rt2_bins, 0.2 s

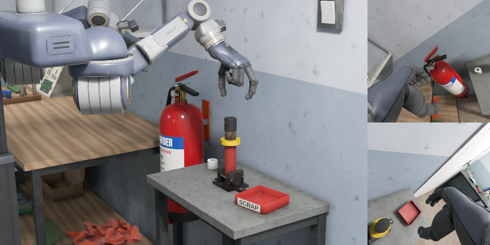R 568 -61 300, 0 0 -100, 41 -91 0, 58, tips 15 10 124, 24 83 126, 7 85 125, -10 40 66, -22 39 59. L 480 304 326, 13 8 -99, -95 -28 -15, 55, tips 15 -13 124, 21 -83 125, 4 -84 125, -12 -84 122, -27 -85 109. Base. Camera -450 -1202 620, 57 78 -25, 80 -60 -2

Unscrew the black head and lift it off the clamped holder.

0 137 143 116 128 129 142 120 128 130 128 128 127 128 128 126 128 128 128 128 129 128 127 137 118 120 133 121 103 160 128 130 129 128 129 128 128 129 129 128 128 128 128 128 128 128 128 128
